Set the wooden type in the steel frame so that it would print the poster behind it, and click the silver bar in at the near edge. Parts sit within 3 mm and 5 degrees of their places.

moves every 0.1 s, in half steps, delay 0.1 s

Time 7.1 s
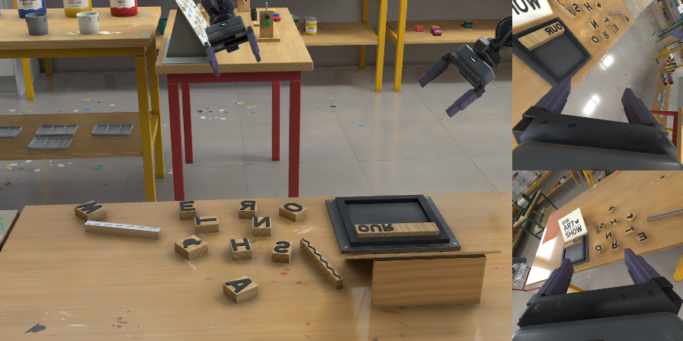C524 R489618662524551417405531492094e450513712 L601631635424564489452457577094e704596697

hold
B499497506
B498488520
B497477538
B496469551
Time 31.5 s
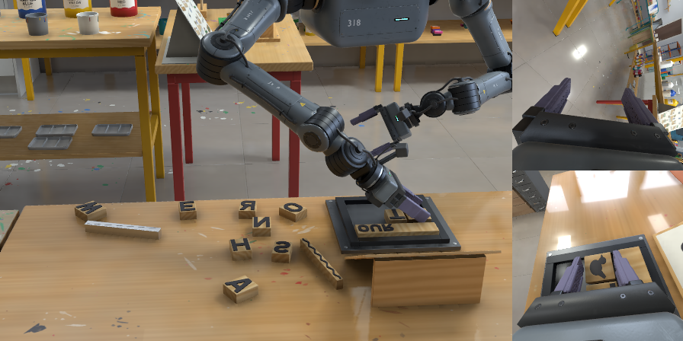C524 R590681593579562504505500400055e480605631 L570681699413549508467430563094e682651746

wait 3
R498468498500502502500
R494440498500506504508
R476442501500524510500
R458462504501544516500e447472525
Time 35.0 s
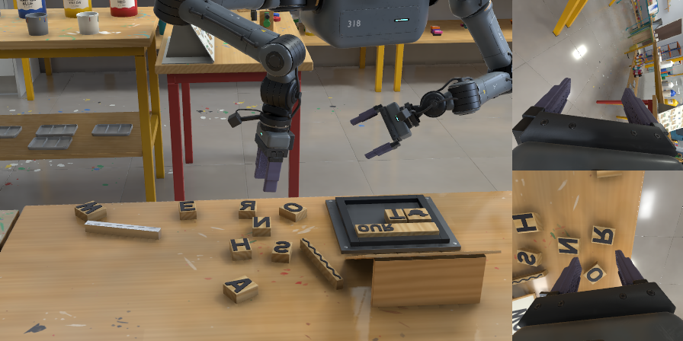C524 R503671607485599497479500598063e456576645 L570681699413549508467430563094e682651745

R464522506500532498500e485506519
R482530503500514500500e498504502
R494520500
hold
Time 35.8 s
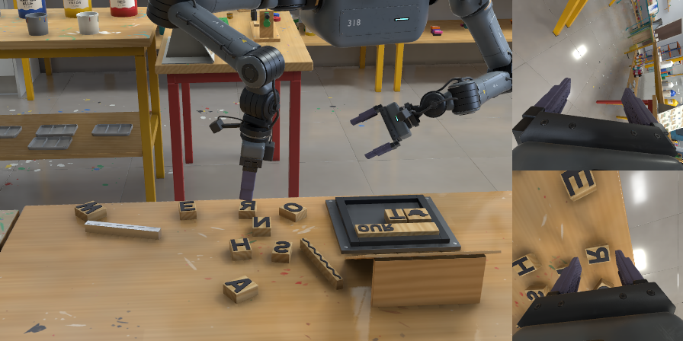C524 R494676609486599501506500600063e452578649 L570681699413549508467430563094e682651746

R500538500
R500544502
R500540502
R500524500
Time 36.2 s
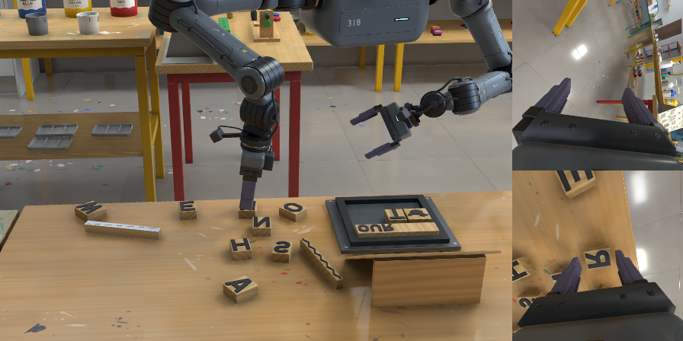C524 R494683609486599501506500600063e454580647 L570681699413549508467430563094e682651746

hold
hold
R500500500500500500475
R500500500
hold
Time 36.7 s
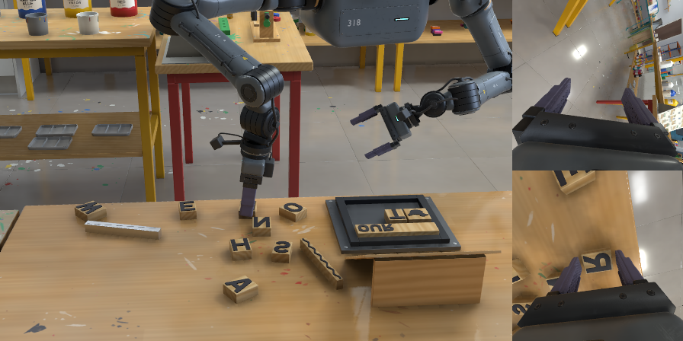C524 R494686609486599501505500600063e454581647 L570681699413549508467430563094e682651746

hold
hold
hold
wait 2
R500468500
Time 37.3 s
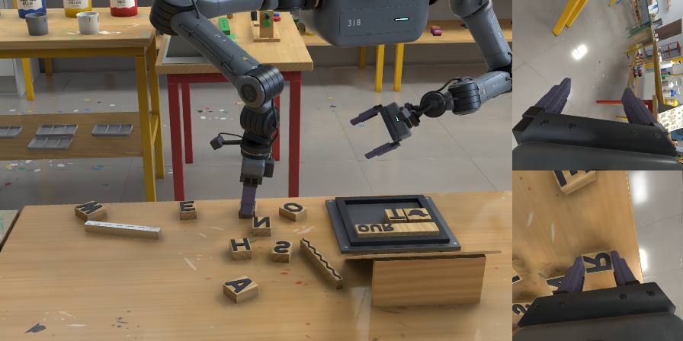C524 R494686609486599501505500600049e454581647 L570681699413549508467430563094e682651746

R504438500500494498500
R522440493500474498500
R540458490500452500500e513476485
R549474488500442500500
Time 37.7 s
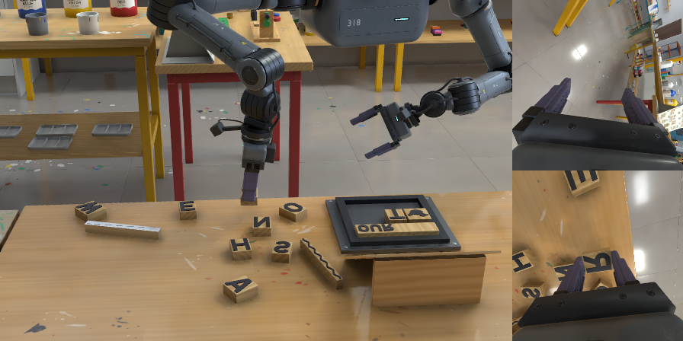C524 R496677608487599500497500600049e453578649 L569681699413549508467430563094e682651746

R549488486500440500500
R547496488500442500500
R547498488500442498500
R547498488500440498500
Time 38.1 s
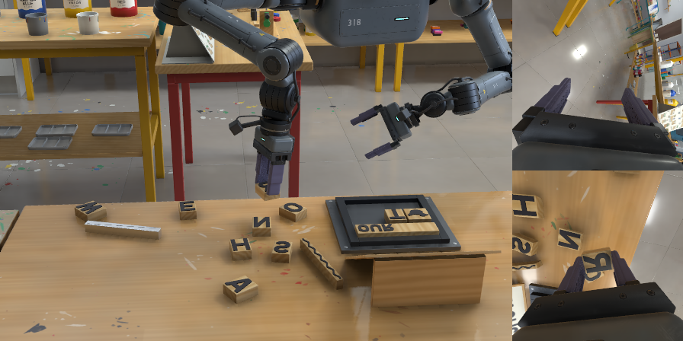C524 R507673605488599494453500588049e458575643 L570681699413549508467430563094e682651746

R547500488500440500500
R547500488500442500500e525490479
R545498488500442498500e525488481
R545496488502440498500
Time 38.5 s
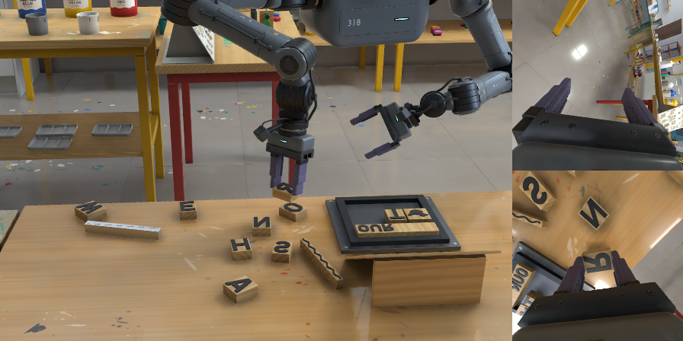C524 R516673603492599490422500563049e463574638 L570681699413549508467430563094e682651745

R546498490502440500500
R546500490500442500500
R547498488498442500500
R545498488500440500500
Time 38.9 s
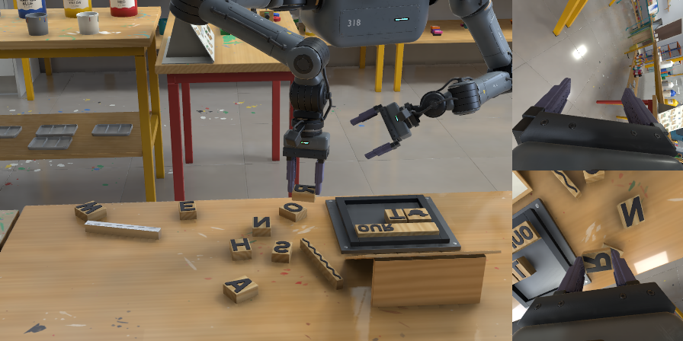C524 R528673600498599489401500517049e468573634 L570681699413549508467430563094e682651746

R545498488500440498500e525490485
R546498490500442498500
R544498490498442500500
R544498490500440500500
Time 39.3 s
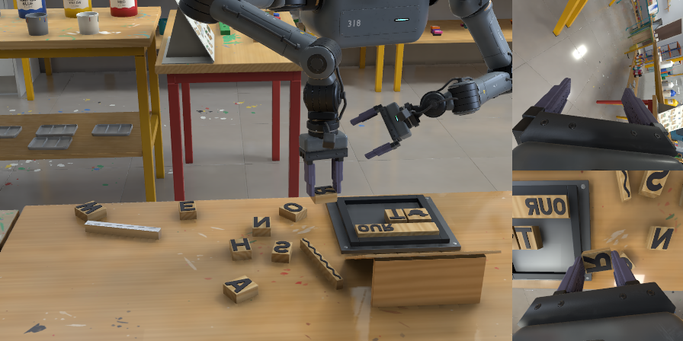C524 R538672598504599488404500471049e474571631 L570681699413549508467430563094e682651745

R544498490500440500500
R542498490500442498500
R544498490500442498500e535492484
R544498490498440500500e539486484
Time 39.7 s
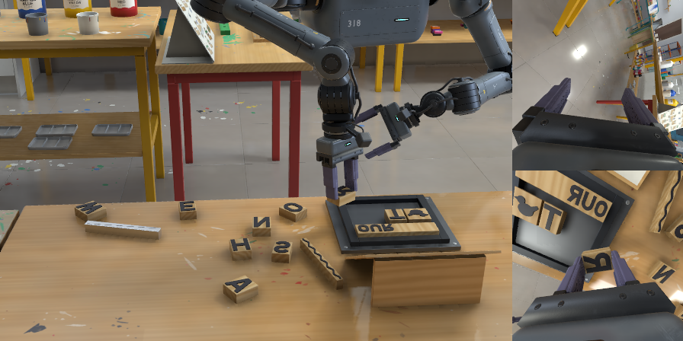C524 R547672595509599491427500432049e480570627 L570681699413549508467430564094e682651745

R544498490498440498500
R542500490500442498500
R542500490500442500500
R542504490500442500500
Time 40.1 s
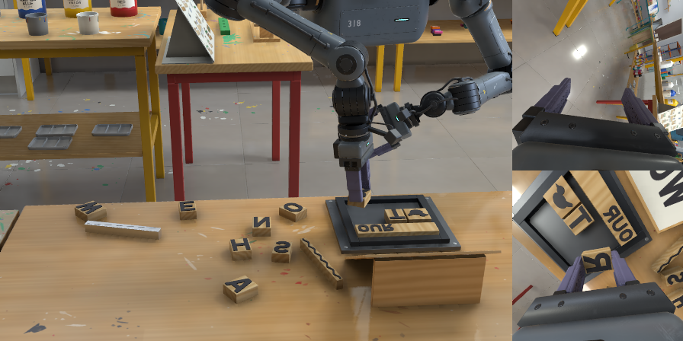C524 R556672594512599495459500409049e489568624 L570681699413549508467430563094e682651745

R540508490500446498500
R526518495500464498500
R512524497500482500500
R504518500500492500500
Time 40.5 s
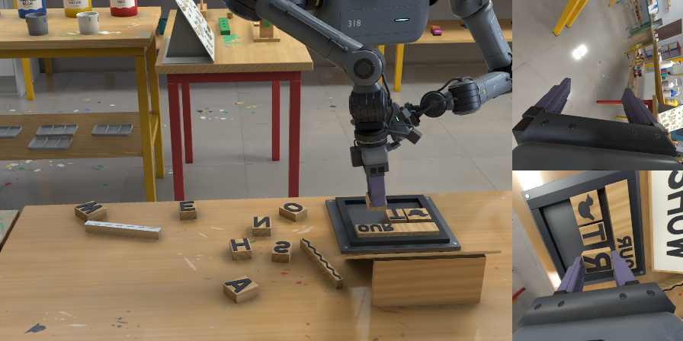C524 R565674591514599500502500400049e498568621 L570681699413549508467430564094e682651745

hold
hold
hold
R500516500
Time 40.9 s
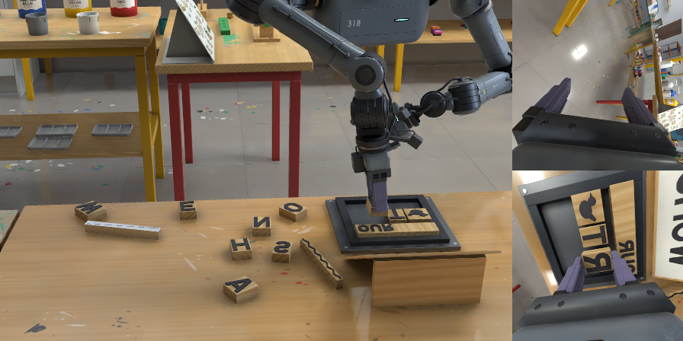C524 R566676591514599501505500400049e499570621 L570681699413549508467430564094e682651745

R502532500
R502536502
R500530500498500500510
R500518500498500500505
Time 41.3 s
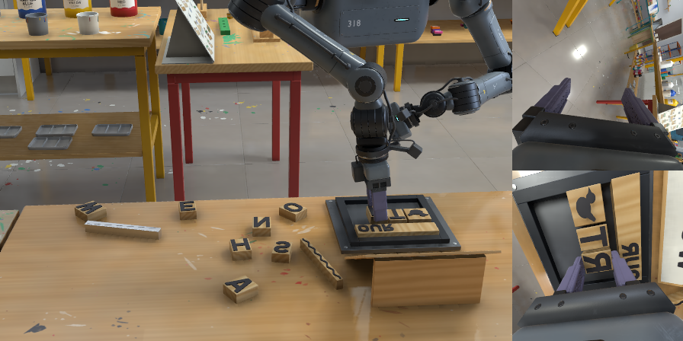C524 R566681591514599501505500400049e500573620 L570681699413549508467430563094e682651745

R500506500
hold
hold
hold
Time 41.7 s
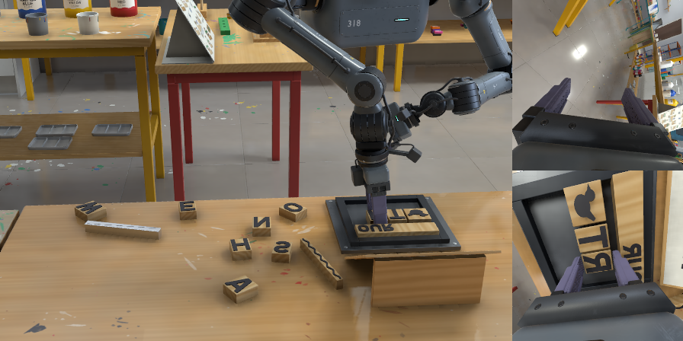C524 R566684591514599500505500400054e501574620 L570681699413549508467430563094e682651745

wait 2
R500468498e498478502
R494438494502504498503e478458509
R473436471500522490500
R448454452499542482500
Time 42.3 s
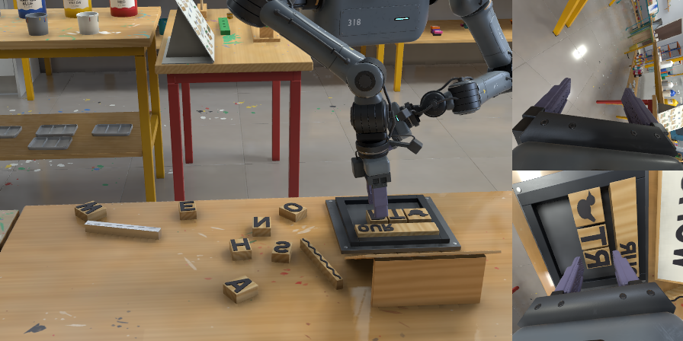C524 R566677591515599500504500400054e499569621 L570681699413549508467430563094e682651746

R437472443499550478500
R435490441497552478500
R439496437493552478500
R437498437489554480500
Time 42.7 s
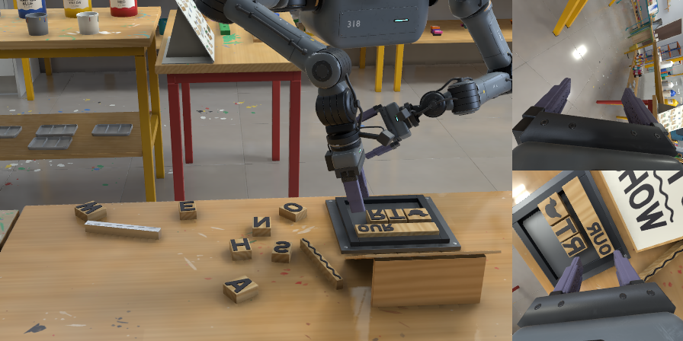C524 R553670579528596491469500405057e481571627 L570681699413549508467430564094e682651745

R435498439487554483500
R435498443487554483500e451514532
R439498445487554485500e463512526
R441498445485554489500
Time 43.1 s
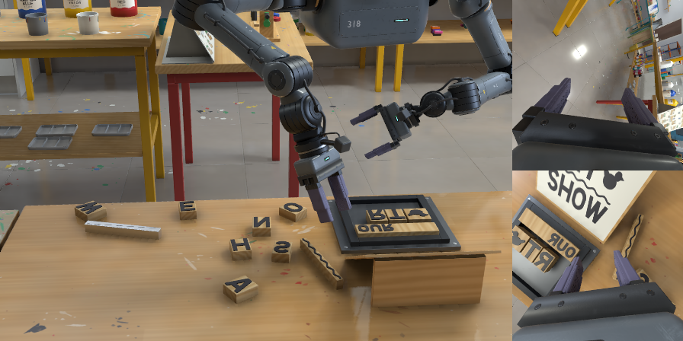C524 R539670565533590470433500426057e468575634 L570681699413549508467430563094e682652745

R443498447486554491500
R444500451486554493500
R444498453484556495500
R446498454484556495500
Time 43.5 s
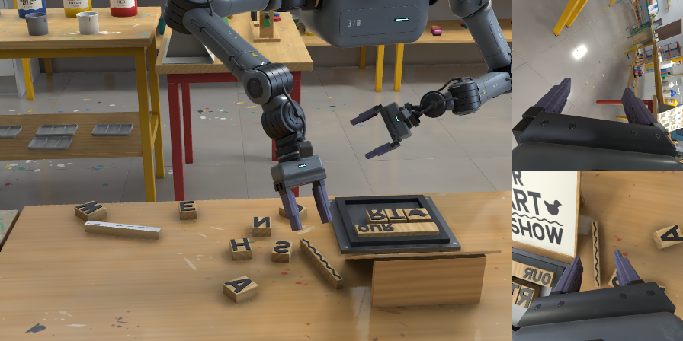C524 R527669555525584452411500455057e463579638 L570681699413549508467430563094e682651745

R448498456486556497500
R448500458486556501500
R450498458486556503500
R450500460488556503500e542508466
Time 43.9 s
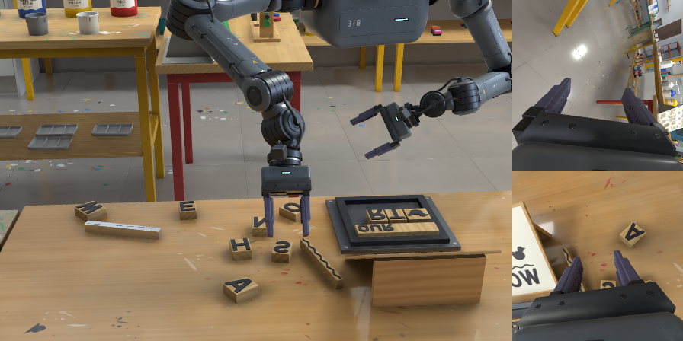C524 R513669544499576435400500502057e465582636 L570681699413549508467430563094e682651745

R450498460488556503500e556508463
R450498460488556507500
R450500462490556508500
R452502464490556508500
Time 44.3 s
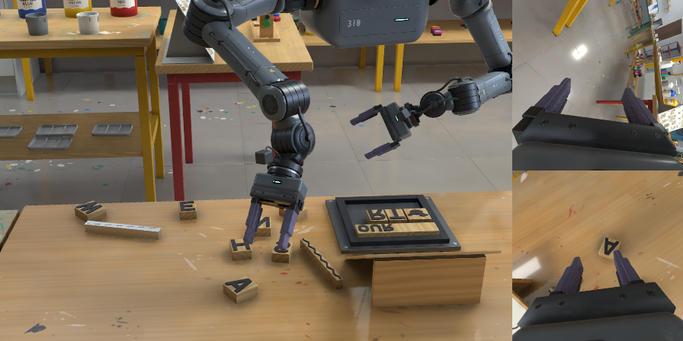C524 R502669535469570435410501543057e477584629 L570681699413549508467430563094e682651746

R456504466490552508500
R463508470492548508500
R473518481496534506500
R488530493498518504500
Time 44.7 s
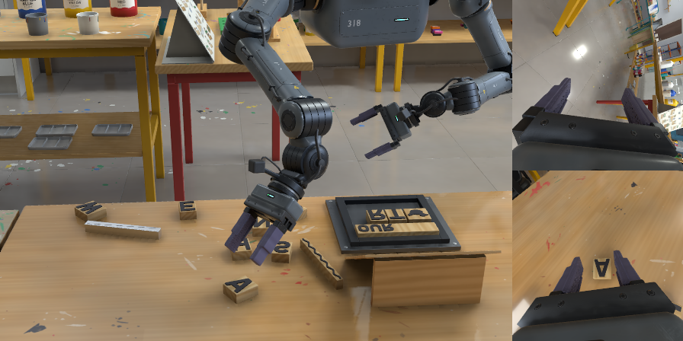C524 R492670527442563448434501575057e497593621 L570681699413549508467430564094e682651745

R494526498500508502500
hold
hold
hold
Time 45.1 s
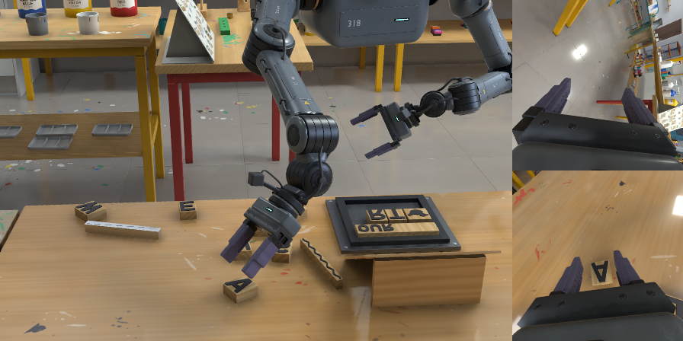C524 R490674526437562453441500580057e507598621 L570681699413549508467430563094e682651745

R500520500
R500540502
R502546502
R502538500
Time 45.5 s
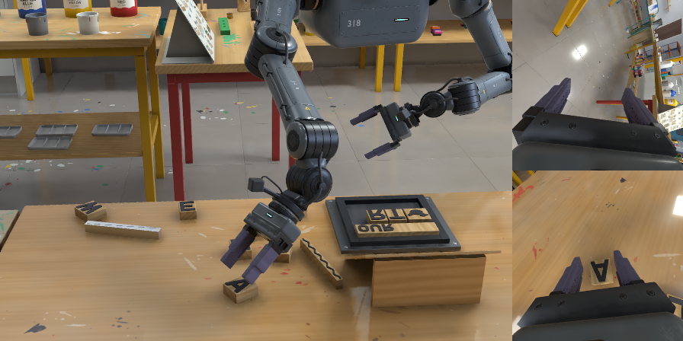C524 R490679526437562453440500580057e509601621 L570681699413549508467430563094e682651745

R500524500
hold
hold
R500498500500500500474
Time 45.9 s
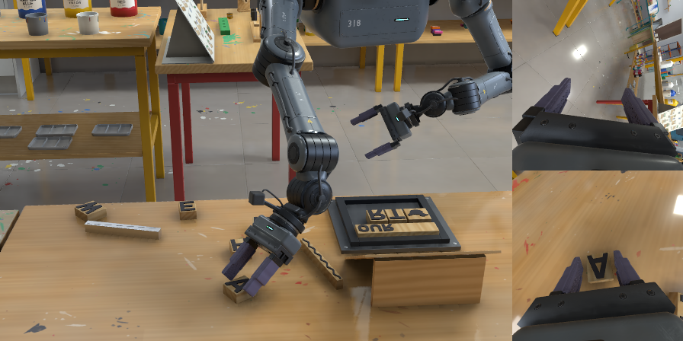C524 R490684526437562453440500580057e512605622 L570681699413549508467430563094e682651745

R500500500
hold
hold
hold
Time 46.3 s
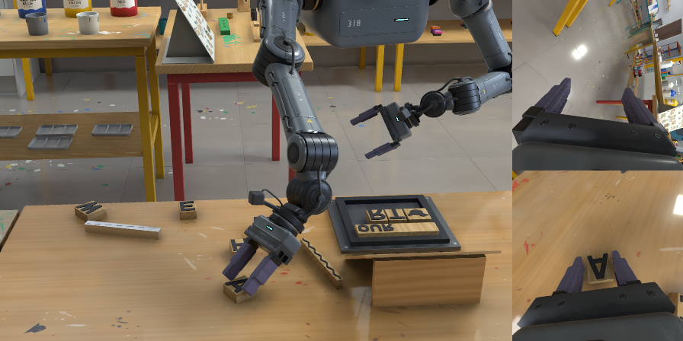C524 R490684526437562453440500580045e512605622 L570681699413549508467430563094e682651745

hold
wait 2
R500466500500498500500
R502436500500494500500
R502440498502480498500
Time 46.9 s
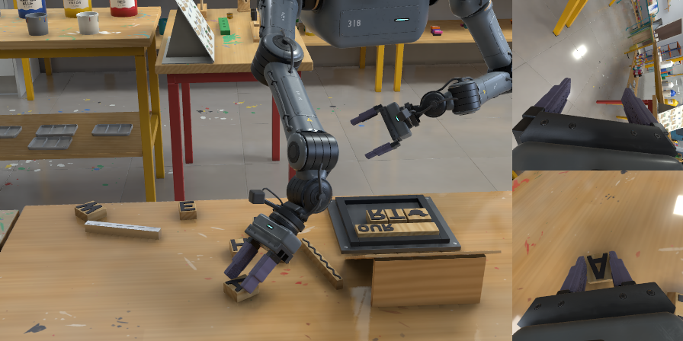C524 R490681526437562453440500580042e509602621 L570681700413549508467430563094e682651745

R504464502502464498500
R506480508504454496500
R511488512506446496500
R512494509506440496500
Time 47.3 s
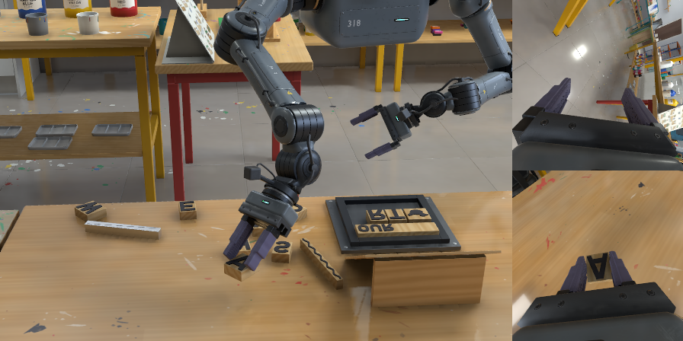C524 R491672527451563440423500564042e489591624 L570681699413549508467430563094e682651745

R514498509506438496500e414460542
R515498511506436496500e426468544
R517500513506436498500e432492547
R515500513504438500500e444502543
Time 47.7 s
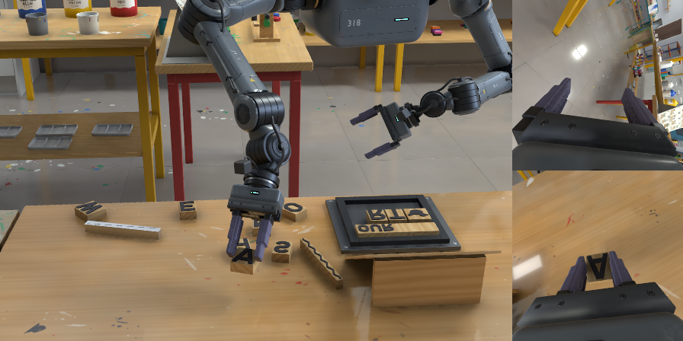C524 R494671529483567428403500523042e470582633 L570681699413549508467430563094e682651745

R515498513502438498500e454506540
R517498513500436498500e464512534 Le498502502
R515498513496436498500
R517498517494438496500
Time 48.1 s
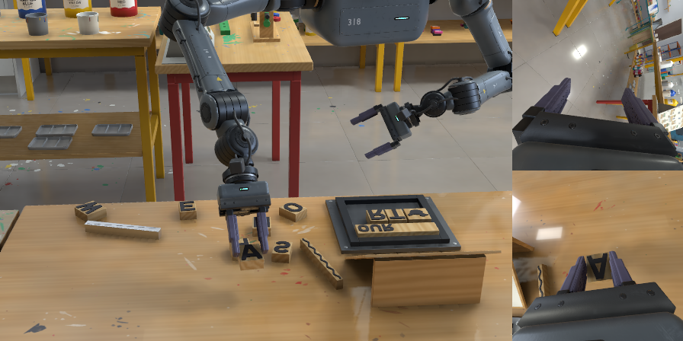C524 R497671532517569430403500477042e460584641 L570681699413549508467430564094e682651746

R515496519492438496500
R517502519492440494500
R515514519494442492500
R513526515494452494500
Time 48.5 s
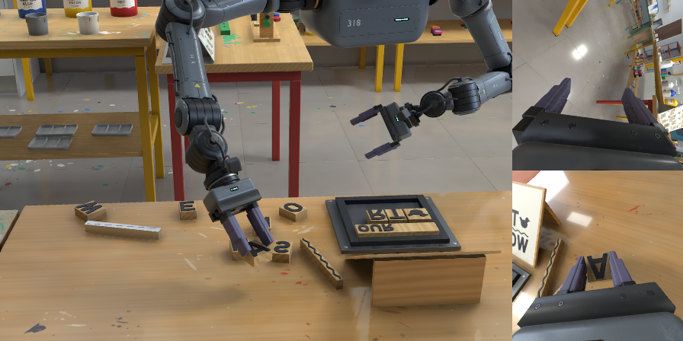C524 R501671536549565442424500435042e459586642 L570681699413549508467430564094e682651746

R506542508496476496500
R504552502
R502548502500500500500
R500536500500500502510
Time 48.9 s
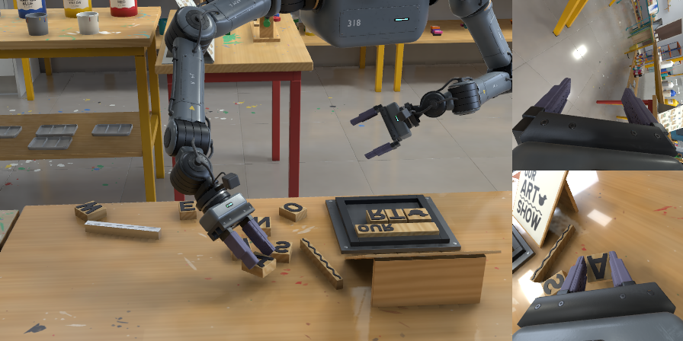C524 R503679538563561453440500420042e464594639 L570681699413549508467430563094e682651746

R498516498
hold
hold
hold
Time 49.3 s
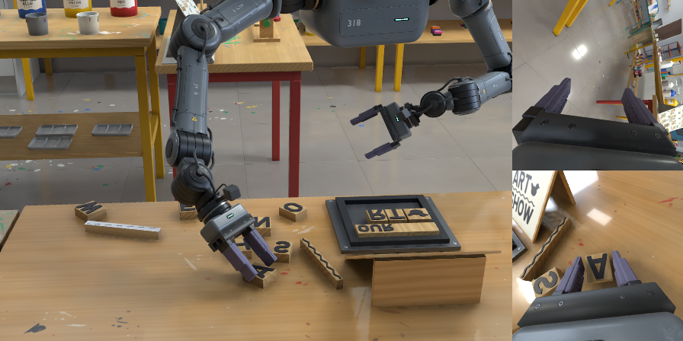C524 R503684538563562453440500420052e466597638 L570681699413549508467430564094e682651746

R500500500
hold
R500500500
hold
R500490500500502498500
R500464500500506498500
R498448498500516500511
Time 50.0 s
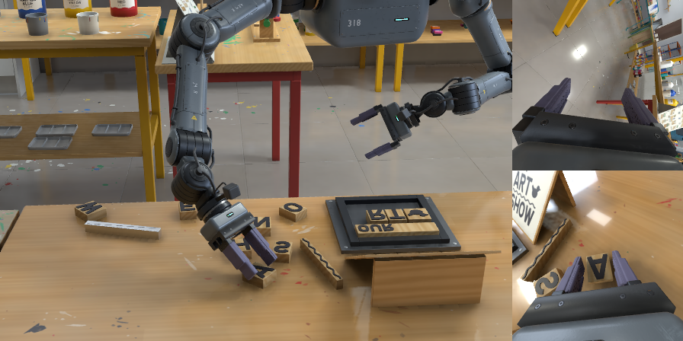C524 R503682538563561452439500421052e466597638 L570681699413549508467430563094e682651746

R496456496498534498500
R496472498496550496500
R498486500496554496500
R498494498496554496500e487492513
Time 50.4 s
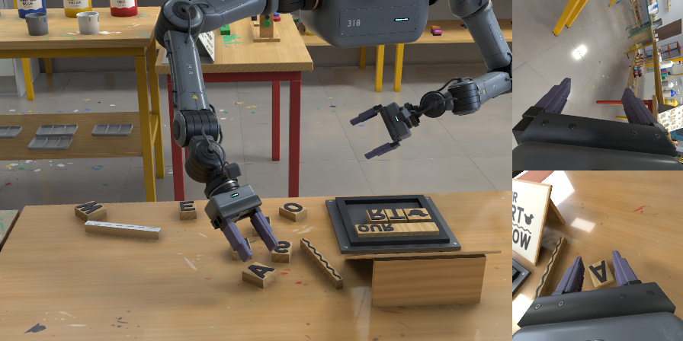C524 R502674538547559435419500442054e457590644 L570681699413549508467430563094e682651746

R496496496496556498500
R496496496494556498500
R494502500496556500500
R496502500496556500500
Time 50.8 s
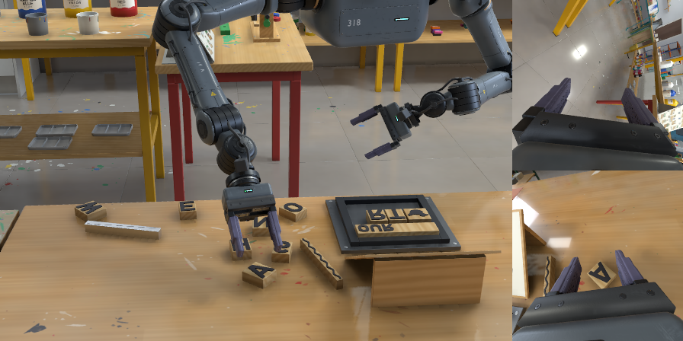C524 R501673537517556419402501480063e455589646 L570681699413549508467430563094e682651746

R496500498496556500500
R496500498498556500500
R496502500502556502500
R496502500506554500500
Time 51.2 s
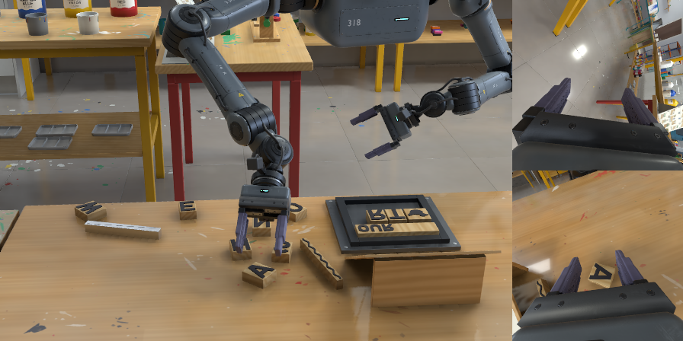C524 R500673537482555418403501523063e461592641 L570681699413549508467430563094e682651746

R496502498508552498500
R494504500510546496500
R496508502510534496500
R496508504508520498500
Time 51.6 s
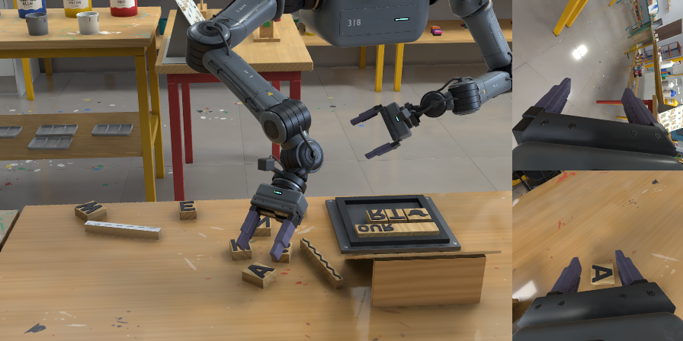C524 R499673537456560433417501555063e474599633 L570681699413549508467430564094e682651746

R498506502504510500500
hold
hold
hold
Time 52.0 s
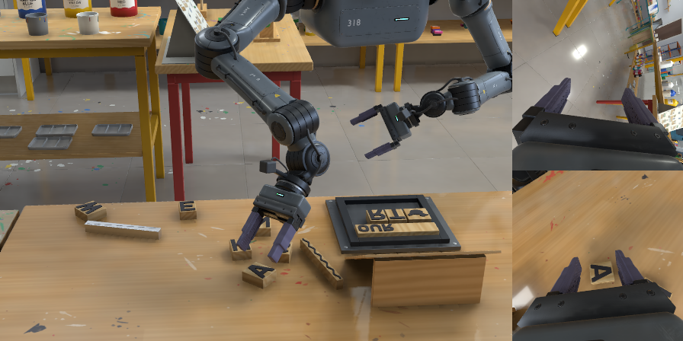C524 R499674538452561437420500561063e479602631 L570681699413549508467430563094e682651746

R500520502e506500496
R500540502500498500500
R500544500
R500538500
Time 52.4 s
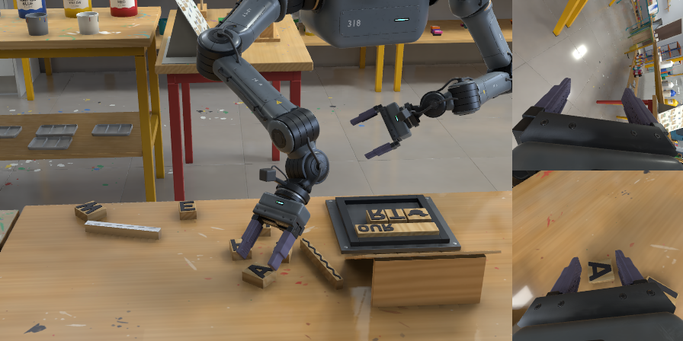C524 R499680538453561437420500560063e480602630 L570681699413549508467430564094e682651746

R502522500
hold
R498500500
R498500500500500500475
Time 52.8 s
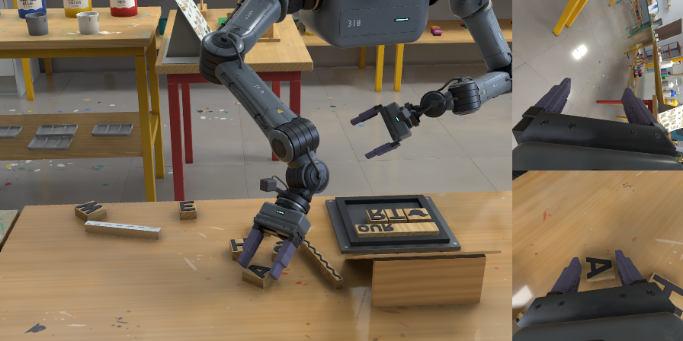C524 R499684538453561437420500560063e481604630 L570681699413549508467430564094e682651746

hold
hold
hold
hold
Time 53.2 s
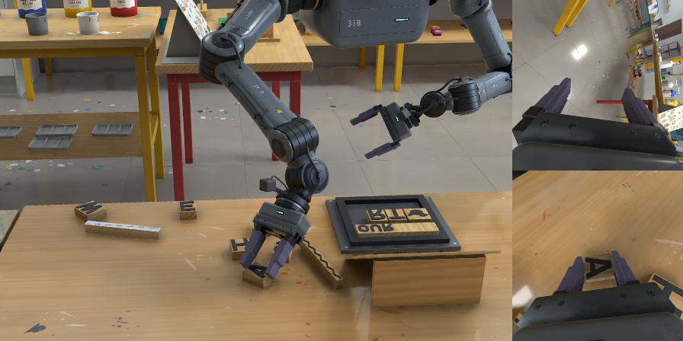C524 R499684538453561437420500560050e481604630 L570681699413549508467430563094e682651746

hold
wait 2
R500468500
R506438504500496500500
R529436523502476500500
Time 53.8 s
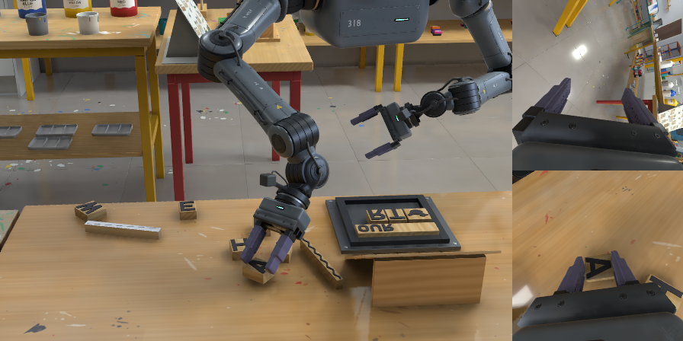C524 R500679538453561436420501560049e480603630 L570681699413549508467430563094e682651746

R554454548506456500500
R569476563506446498500
R573492567506442498500
R573500563506440498500
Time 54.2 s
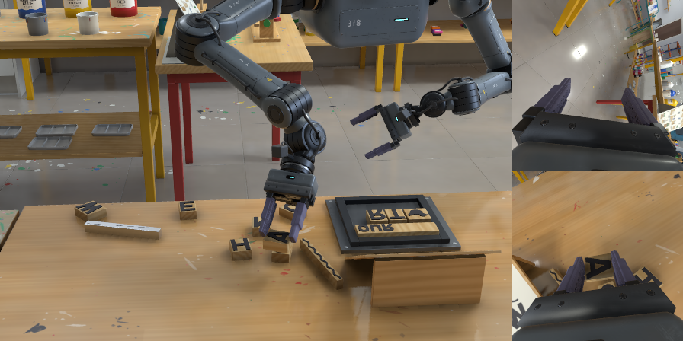C524 R512671549476564427405499530049e468596636 L570681699413549508467430563094e682651746

R569500557504440498500
R563498553502440498500
R558498551502440498500
R554500548500440498500
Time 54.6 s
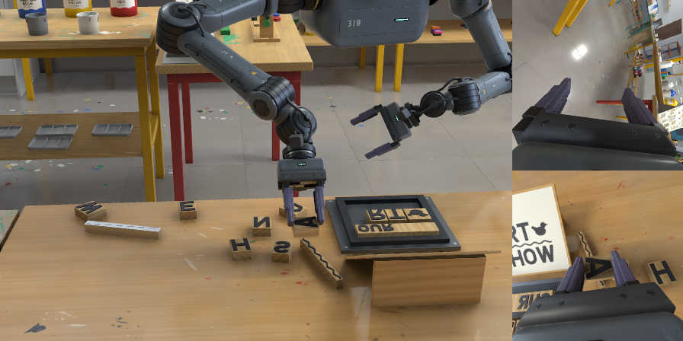C524 R526670561510566426401500486049e457591645 L570681699413549508467430563094e682651746

R552500546498440500500
R550498544498438498500
R546500542500440498500
R542500540498440498500e496490504
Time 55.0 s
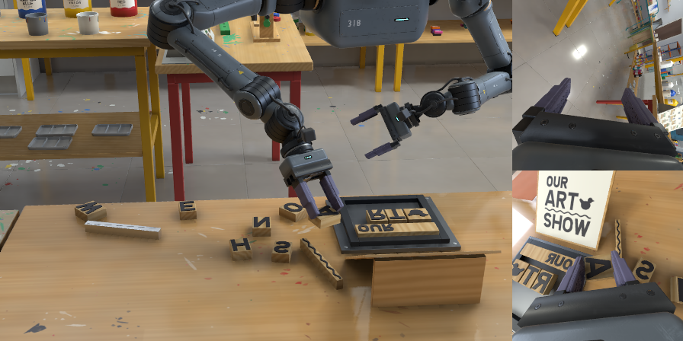C524 R536670570538566435414500449049e451590652 L570681699413549508467430563094e682651746

R542498538498440498500
R540498536498440496500
R540500538500440496500
R538500538500440496500
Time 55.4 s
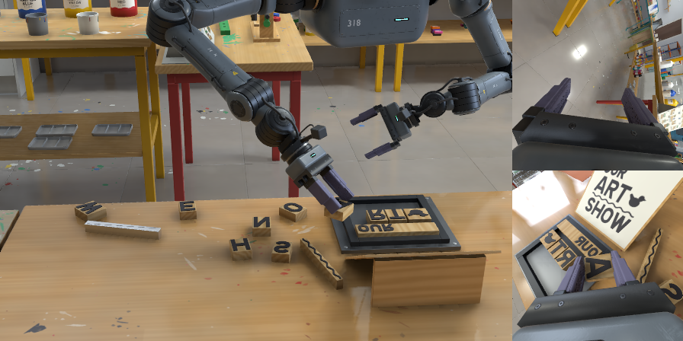C524 R546670580567564462450500413049e451588652 L570681699413549508467430563094e682651746

R538500538498442496500
R536502538500444498500
R534508534500448498500
R523518523500464498500
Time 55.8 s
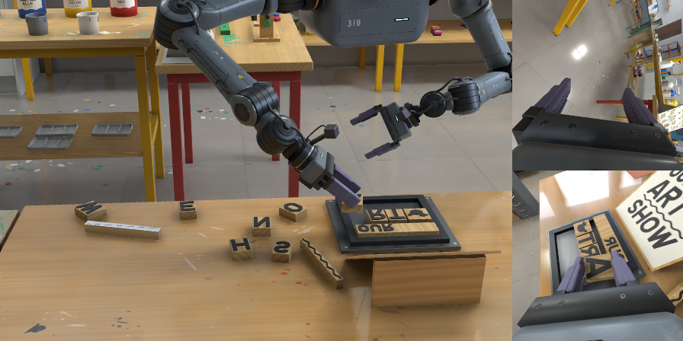C524 R553670587578562490487500401049e456589646 L570681699413549508467430563094e682651746

R511526512500482498500
R502518506500492500500
R500506502
hold
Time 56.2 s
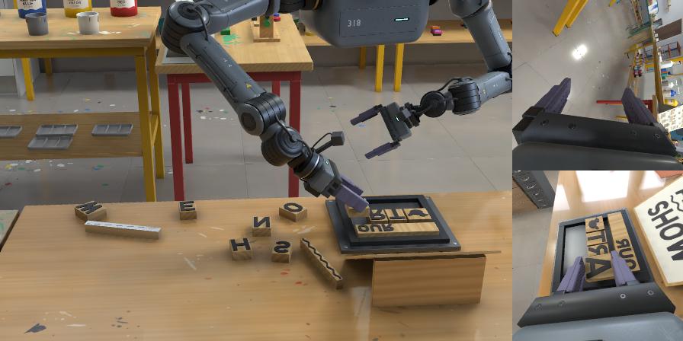C524 R557674591579561504506500400049e461590641 L570681699413549508467430563094e682651746

hold
R502516500
R504530500500502500500
R514524501
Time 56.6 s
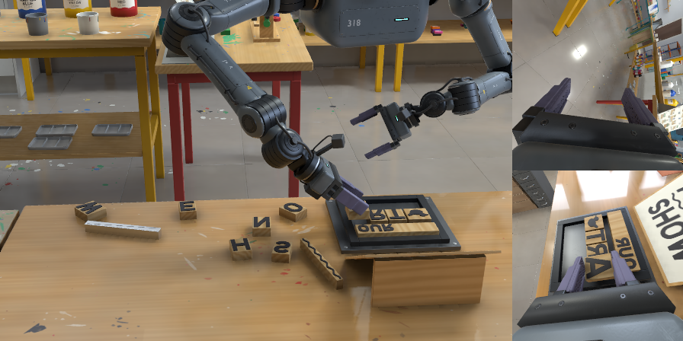C524 R557676591579561504505500400049e461591640 L570681699413549508467430563094e682651746

R520508501
R514500499
R504500500
R502506500
